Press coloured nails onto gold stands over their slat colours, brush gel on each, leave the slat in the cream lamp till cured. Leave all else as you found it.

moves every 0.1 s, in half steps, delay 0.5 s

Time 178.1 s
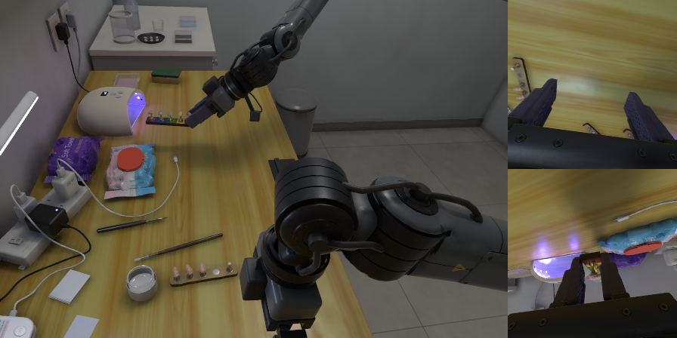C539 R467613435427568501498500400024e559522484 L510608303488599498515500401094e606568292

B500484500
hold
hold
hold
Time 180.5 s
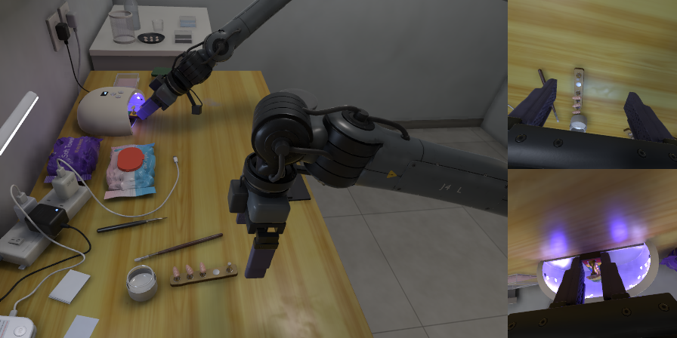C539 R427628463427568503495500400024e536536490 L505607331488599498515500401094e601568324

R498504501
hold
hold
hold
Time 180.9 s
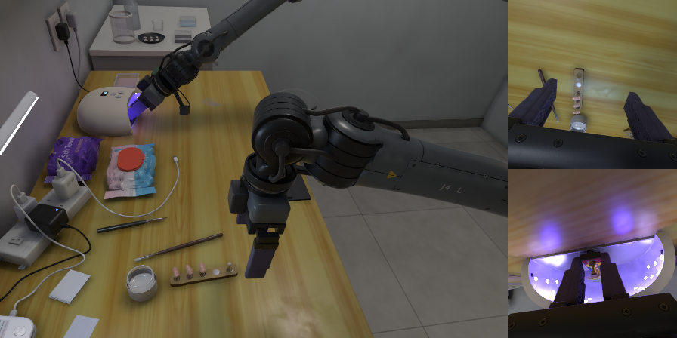C539 R420629463427568504495500400024e530537481 L505608331488599498515500401094e601568324

hold
hold
R499500498
hold
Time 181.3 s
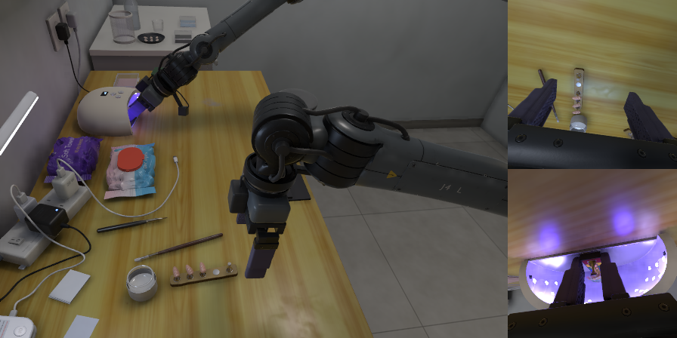C539 R420630463427568504495500400024e530538479 L505607331488599498515500401094e601568324

hold
hold
R500500500500500500530
hold
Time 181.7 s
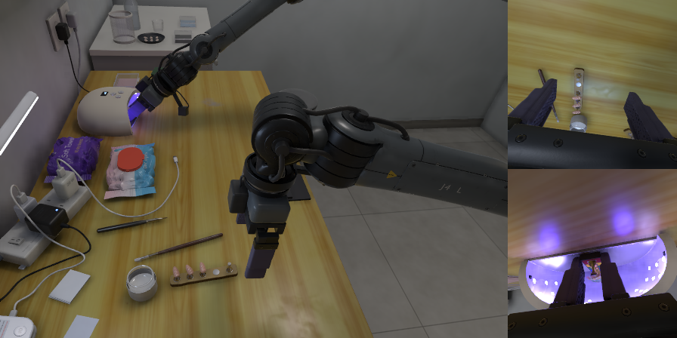C539 R420630463427568504495500400024e530538479 L505608331488599498515500401094e601568324

hold
hold
hold
hold
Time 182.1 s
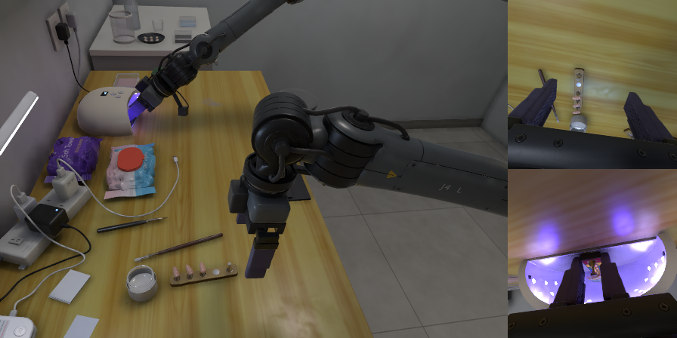C539 R420630463427568504495500400024e530538479 L505608331488599498515500401094e601568324

R508498499
R521494497
R537490499
R553486501
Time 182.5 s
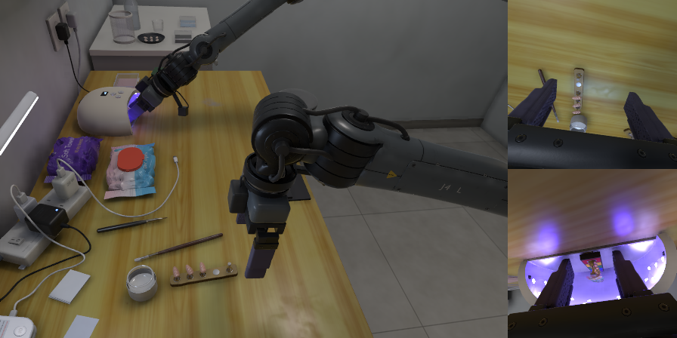C539 R420630463427568504495500400054e530538479 L505607331488599498515500401094e601568324

R565478497
R573472496e540478570
R571470497e537474563
R560472497e531478550
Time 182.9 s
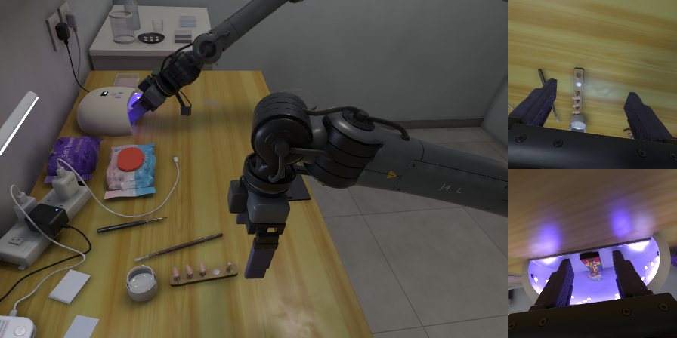C539 R423629462427568504495500400054e531537482 L505607331488599498515500401094e601568324

R540480495
R516492497
hold
hold
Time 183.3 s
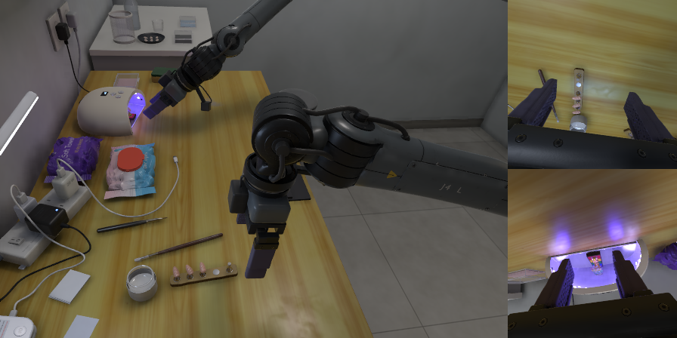C539 R436624462427568504495500400054e540534497 L505608331488599498515500401094e601568324

hold
hold
hold
hold
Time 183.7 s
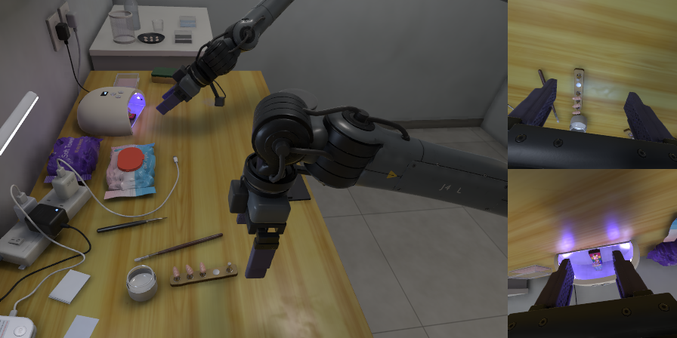C539 R445620461427568504495500400054e545531504 L505608331488599498515500401094e601569324

hold
hold
hold
hold
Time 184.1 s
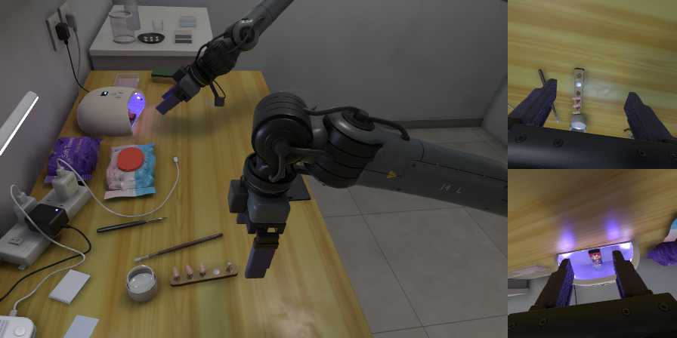C539 R445620462427568504495500400054e545531504 L505607331488599498515500401094e601569324

hold
hold
hold
hold
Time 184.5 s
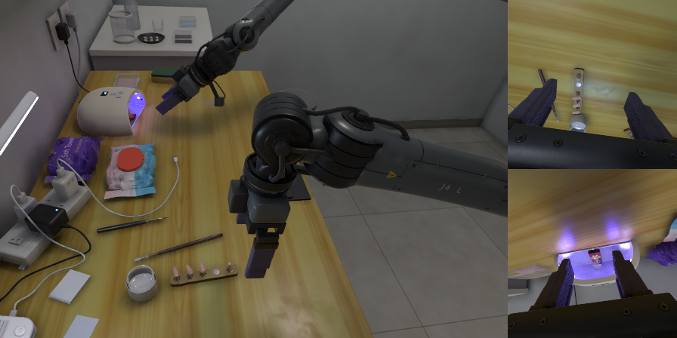C539 R445620462427568504495500400054e545531504 L505607331488599498515500401094e601569324

hold
hold
hold
hold
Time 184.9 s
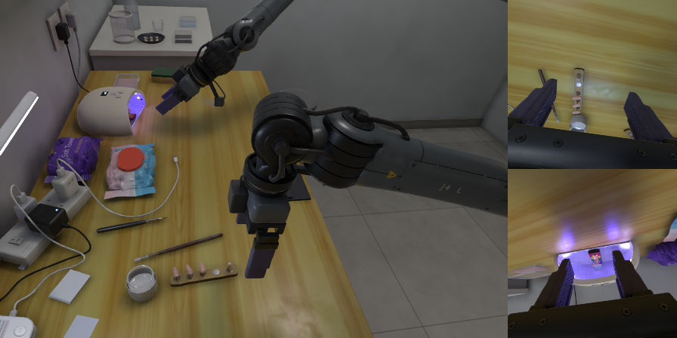C539 R445620461427568504495500400054e545531504 L505607331488599498515500401094e601569324

hold
hold
hold
hold
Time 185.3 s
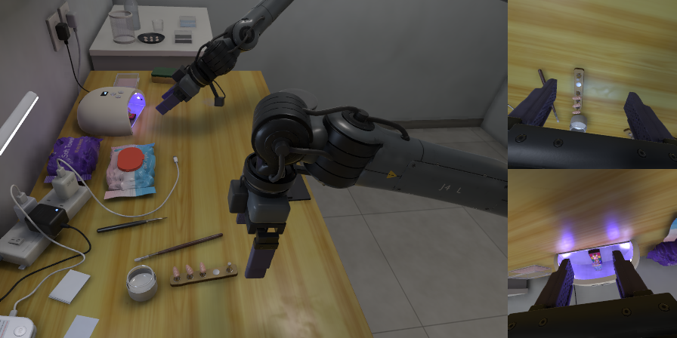C539 R445620461427568504495500400054e545531504 L505608331488599498515500401094e601569324

hold
hold
hold
hold
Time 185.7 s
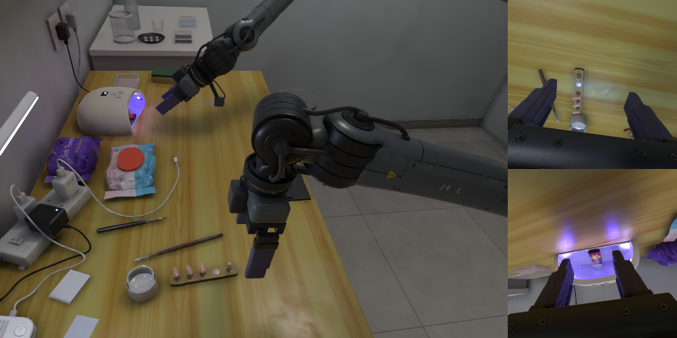C539 R445620462427568504495500400054e545531504 L505607331488599498515500401094e601569324

hold
hold
hold
hold
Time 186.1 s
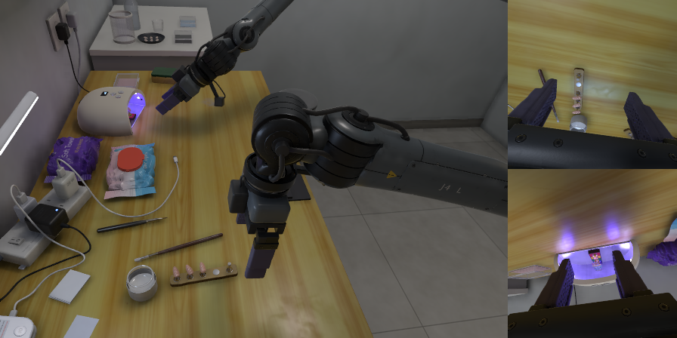C539 R445620462427568504495500400054e545531504 L505607331488599498515500401094e601569324

hold
hold
hold
hold
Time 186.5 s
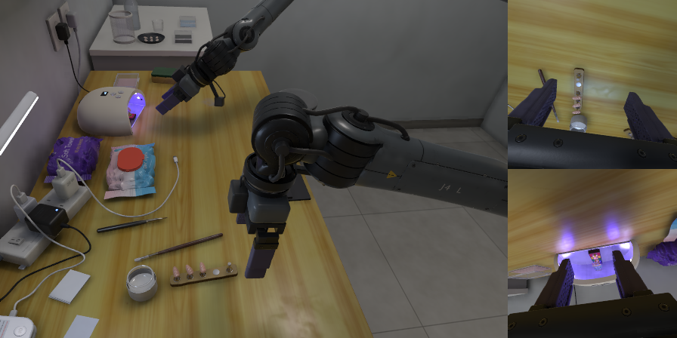C539 R445620462427568504495500400054e545531504 L505607331488599498515500401094e601569324

hold
hold
hold
hold
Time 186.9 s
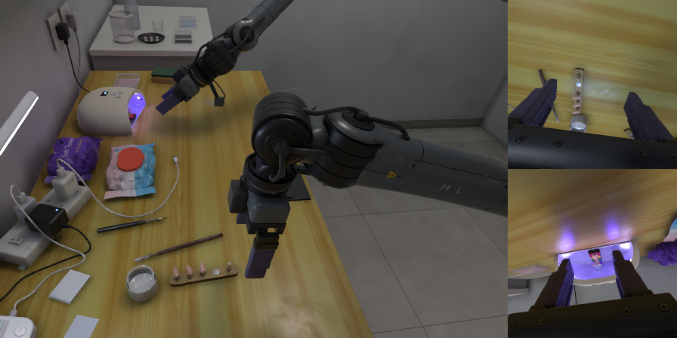C539 R445620462427568504495500400054e545531504 L505607331488599498515500401094e601569324

hold
hold
hold
hold
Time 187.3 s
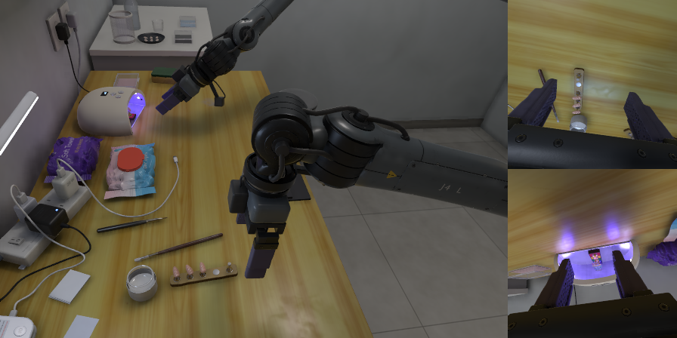C539 R445620462427568504495500400054e545531504 L505608331488599498515500401094e601569324

hold
hold
hold
hold
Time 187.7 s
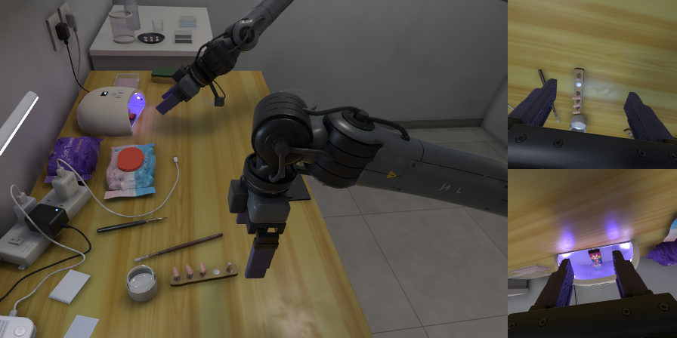C539 R445620462427568504495500400054e545531504 L505607331488599498515500401094e601569324

hold
hold
hold
hold
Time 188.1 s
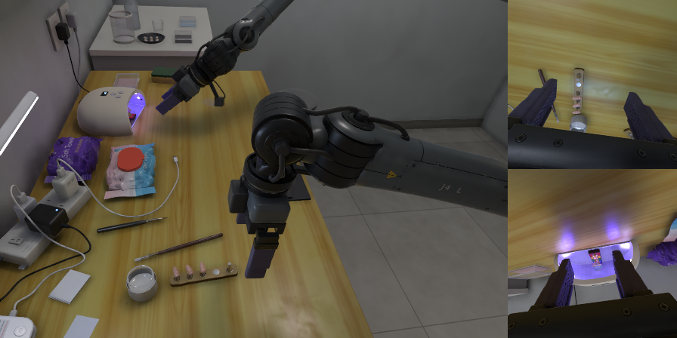C539 R445620462427568504495500400054e545531504 L505607331488599498515500401094e601569324

hold
hold
hold
hold
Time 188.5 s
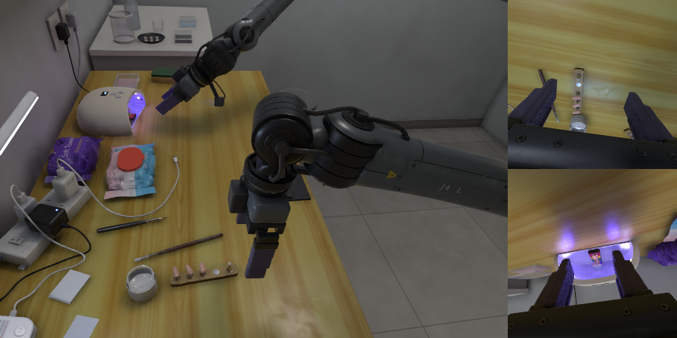C539 R445620462427568504495500400054e545531504 L505607331488599498515500401094e601569324

hold
hold
hold
hold
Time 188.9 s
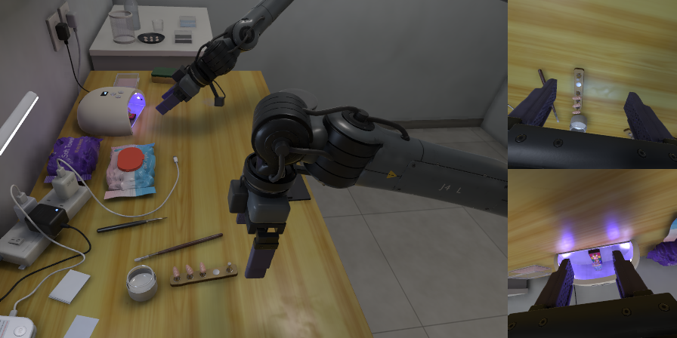C539 R445620462427568504495500400054e545531504 L505607331488599498515500401094e601569324

hold
hold
hold
hold
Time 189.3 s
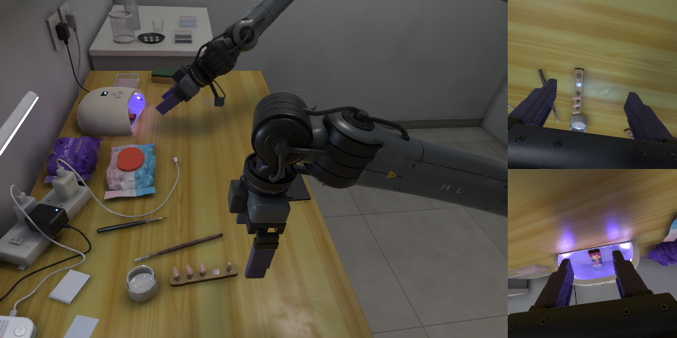C539 R445620462427568504495500400054e545531504 L505607331488599498515500401094e601569324

hold
hold
hold
hold
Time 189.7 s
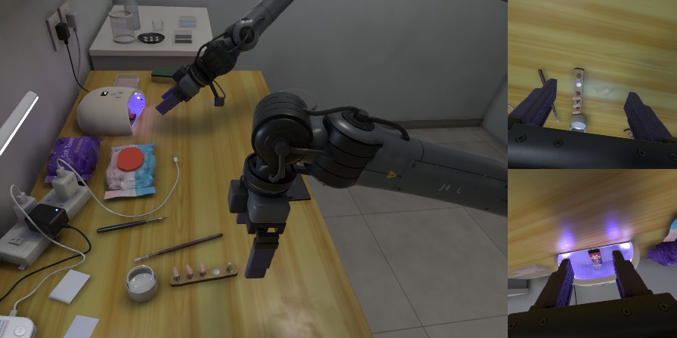C539 R445620462427568504495500400054e545531504 L505607331488599498515500401094e601569324

hold
hold
hold
hold
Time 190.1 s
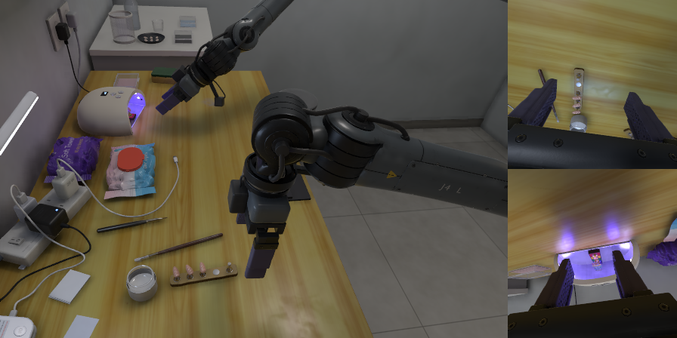C539 R445620462427568504495500400054e545531504 L505607331488599498515500401094e601569324

hold
hold
hold
hold
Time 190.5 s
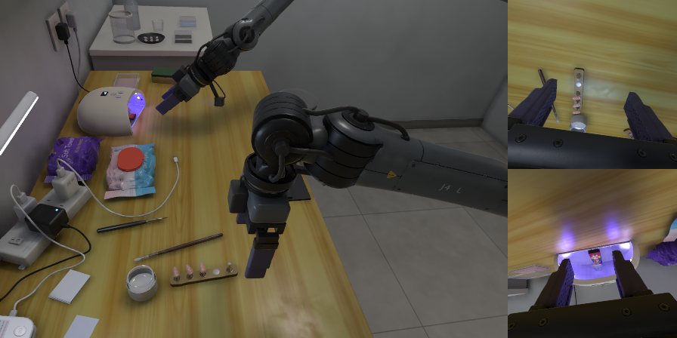C539 R445620462427568504495500400054e545531504 L505607331488599498515500401094e601569324

hold
hold
hold
hold
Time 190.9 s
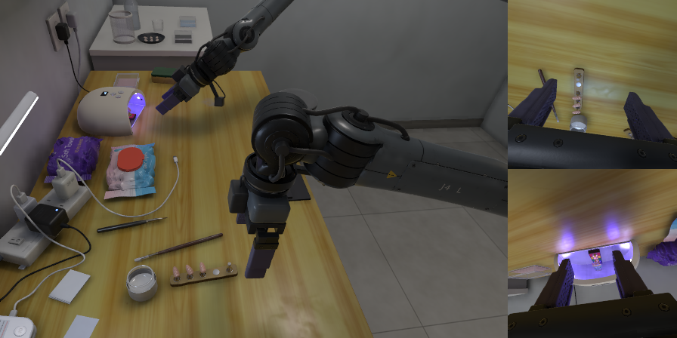C539 R445620462427568504495500400054e545531504 L505607331488599498515500401094e601569324

hold
hold
hold
hold
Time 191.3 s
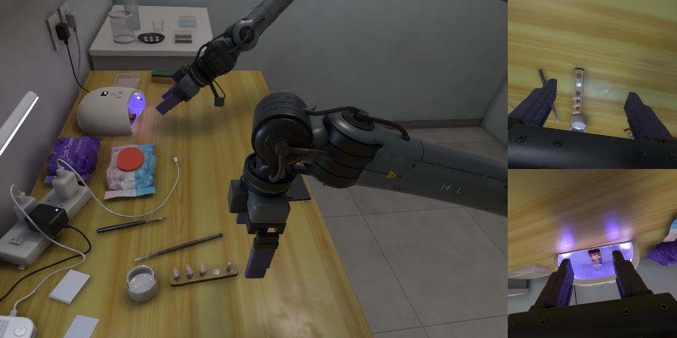C539 R445620462427568504495500400054e545531504 L505607331488599498515500401094e601569324

hold
hold
hold
hold
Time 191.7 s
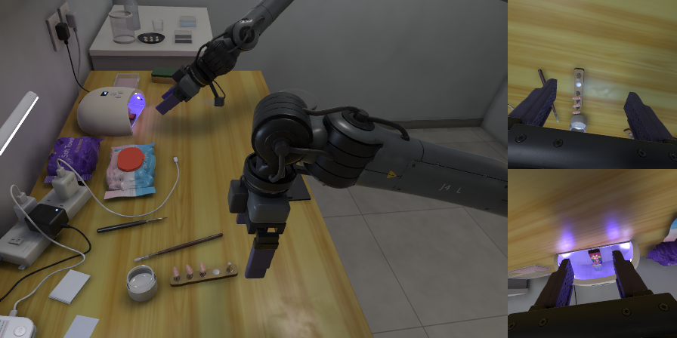C539 R445620462427568504495500400054e545531504 L505607331488599498515500401094e601569324

hold
hold
hold
hold
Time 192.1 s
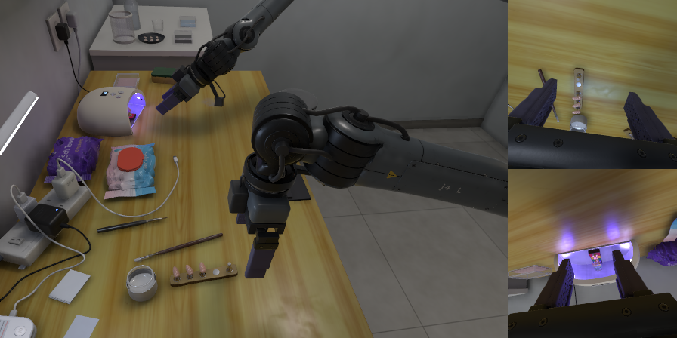C539 R445620462427568504495500400054e545531504 L505607331488599498515500401094e601569324

hold
hold
hold
hold
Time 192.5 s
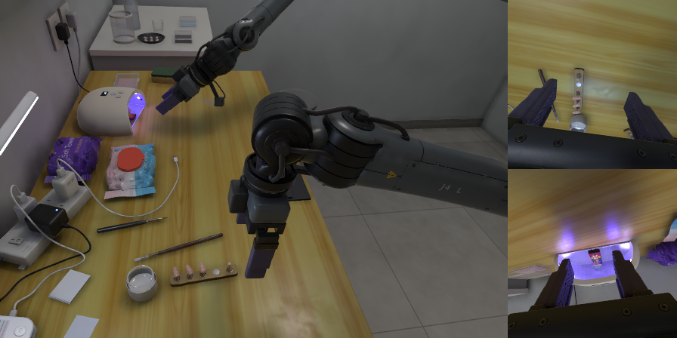C539 R445620462427568504495500400054e545531504 L505607331488599498515500401094e601569324

hold
hold
hold
hold
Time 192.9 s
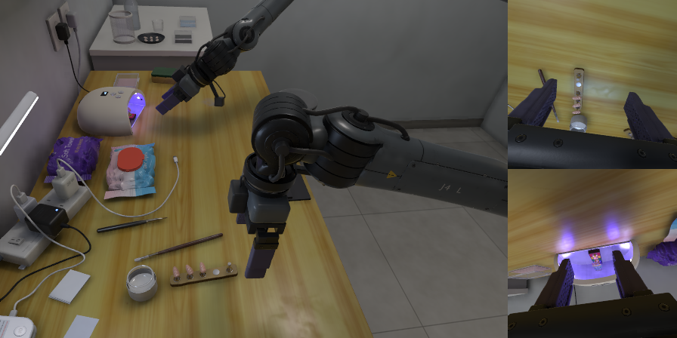C539 R445620462427568504495500400054e545531504 L505607331488599498515500401094e601569324

hold
hold
hold
hold
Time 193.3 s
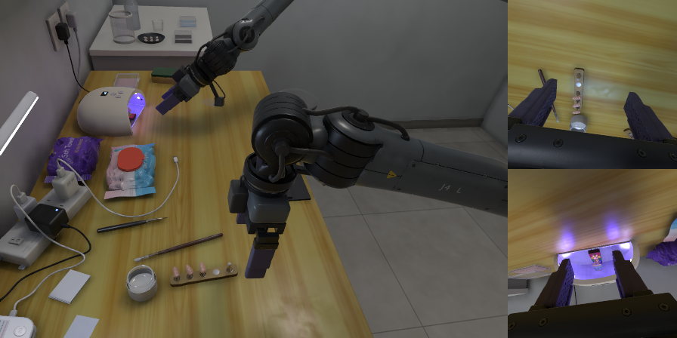C539 R445620462427568504495500400054e545531504 L505607331488599498515500401094e601569324

hold
hold
hold
hold
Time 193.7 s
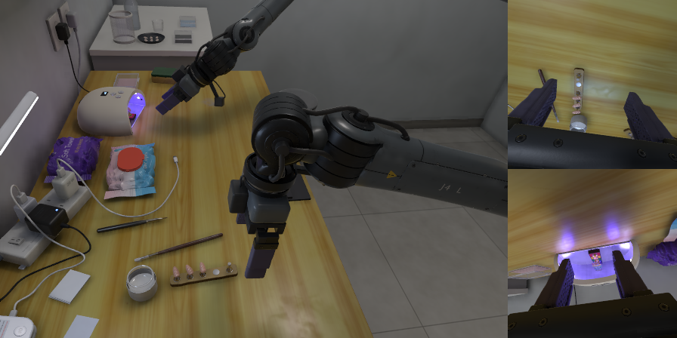C539 R445620462427568504495500400054e545531504 L505607331488599498515500401094e601569324

hold
hold
hold
hold
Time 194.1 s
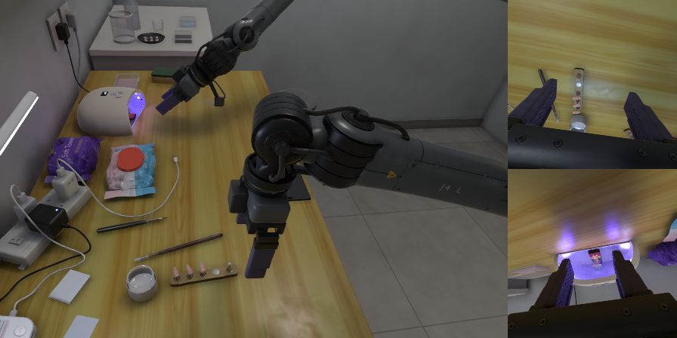C539 R445620462427568504495500400054e545531504 L505607331488599498515500401094e601569324

hold
hold
hold
hold
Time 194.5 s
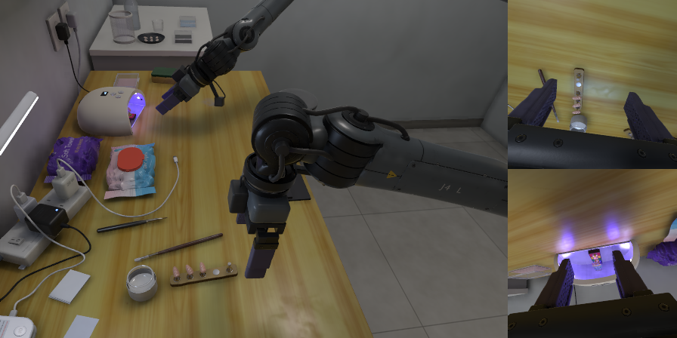C539 R445620462427568504495500400054e545531504 L505607331488599498515500401094e601569324

hold
hold
hold
hold
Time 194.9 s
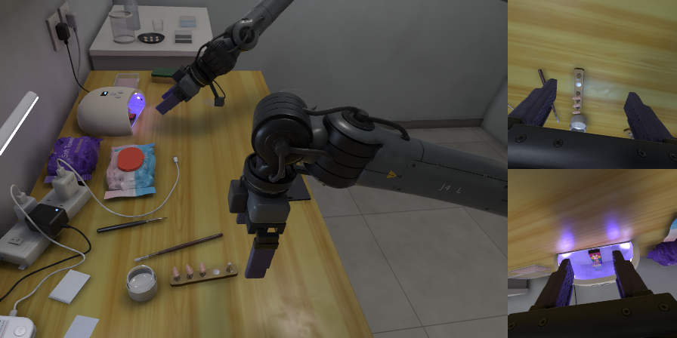C539 R445620462427568504495500400054e545531504 L505607331488599498515500401094e601569324

hold
hold
hold
hold
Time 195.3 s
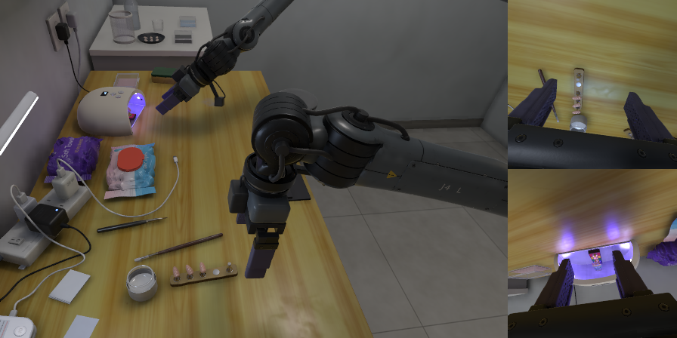C539 R445620462427568504495500400054e545531504 L505607331488599498515500401094e601569324

hold
hold
hold
hold
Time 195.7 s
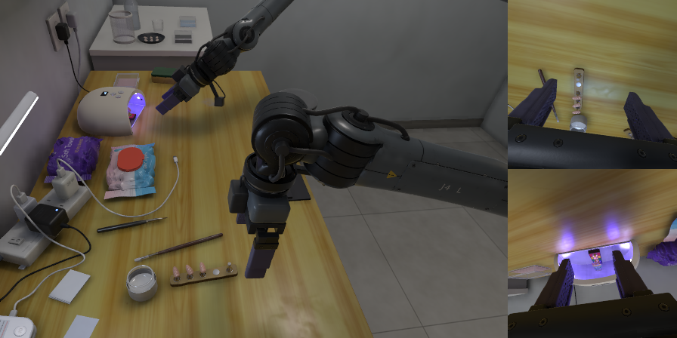C539 R445620462427568504495500400054e545531504 L505607331488599498515500401094e601569324

hold
hold
hold
hold
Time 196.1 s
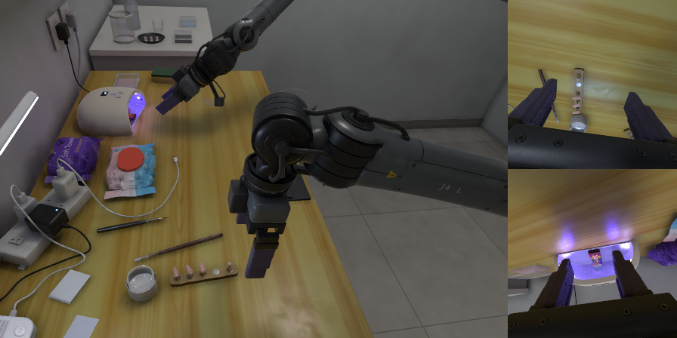C539 R445620462427568504495500400054e545531504 L505607331488599498515500401094e601569324

hold
hold
hold
hold
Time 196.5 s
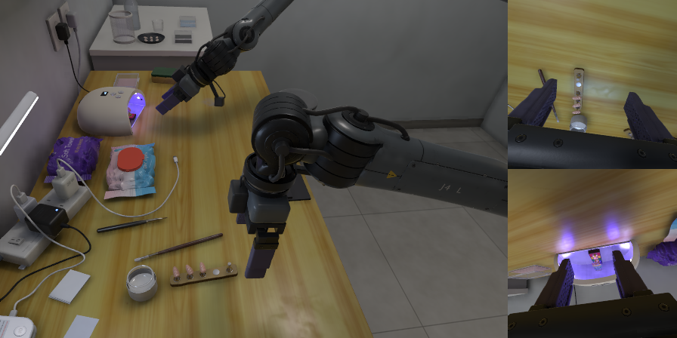C539 R445620462427568504495500400054e545531504 L505607331488599498515500401094e601569324

hold
hold
hold
hold
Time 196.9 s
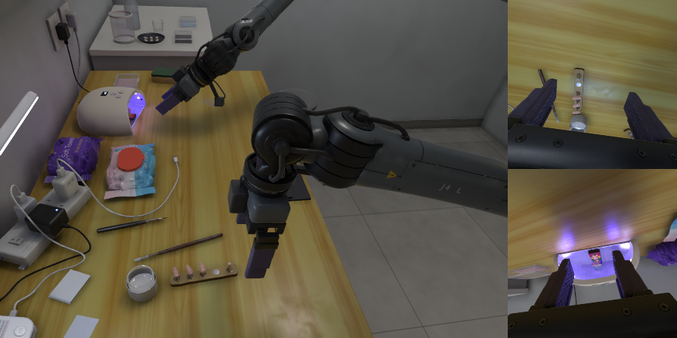C539 R445620462427568504495500400054e545531504 L505607331488599498515500401094e601569324

hold
hold
hold
hold
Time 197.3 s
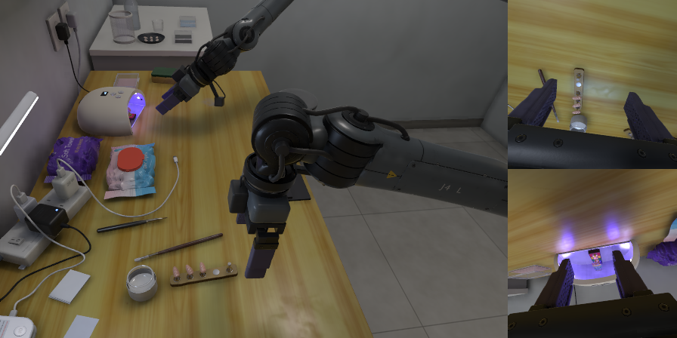C539 R445620462427568504495500400054e545531504 L505607331488599498515500401094e601569324

hold
hold
hold
hold
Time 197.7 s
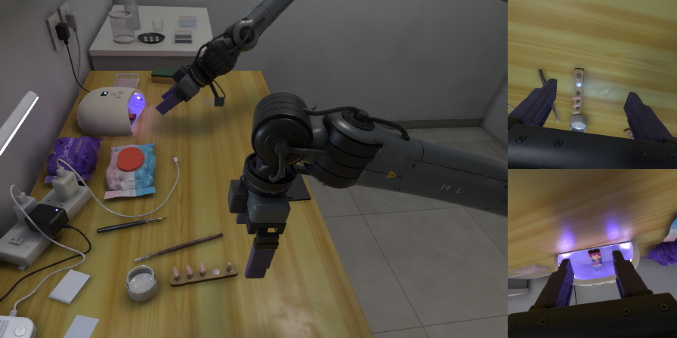C539 R445620462427568504495500400054e545531504 L505607331488599498515500401094e601569324

hold
hold
hold
hold
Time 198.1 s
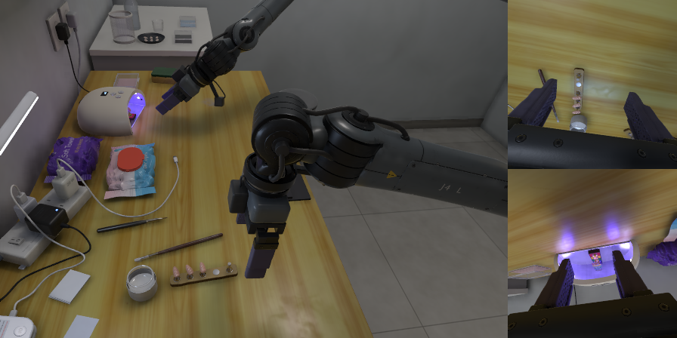C539 R445620462427568504495500400054e545531504 L505607331488599498515500401094e601569324

hold
hold
hold
hold
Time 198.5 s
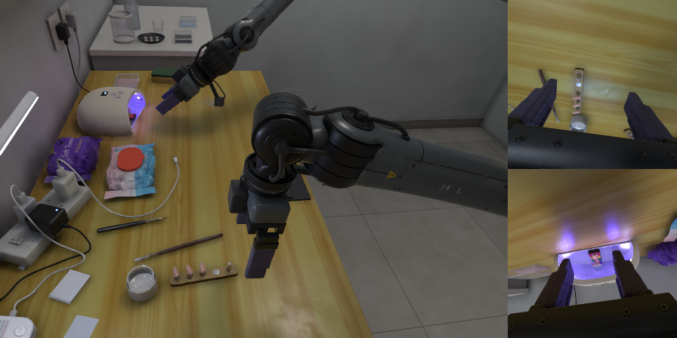C539 R445620462427568504495500400054e545531504 L505607331488599498515500401094e601569324

hold
hold
hold
hold
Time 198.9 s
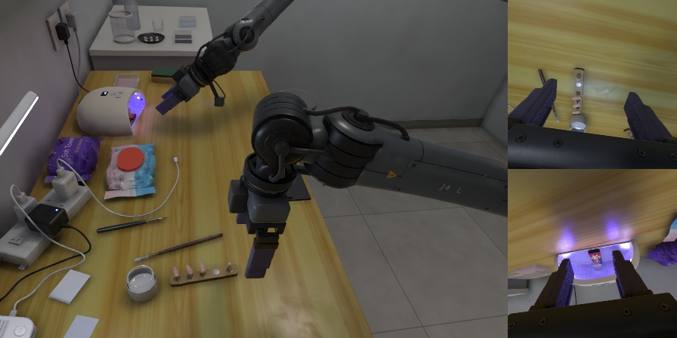C539 R445620462427568504495500400054e545531504 L505607331488599498515500401094e601569324

hold
hold
hold
hold
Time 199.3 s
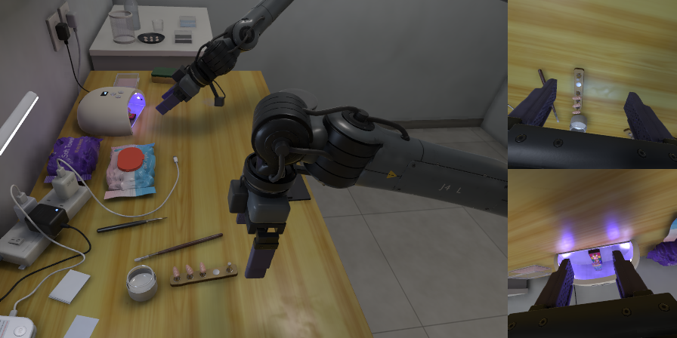C539 R445620462427568504495500400054e545531504 L505607331488599498515500401094e601569324

hold
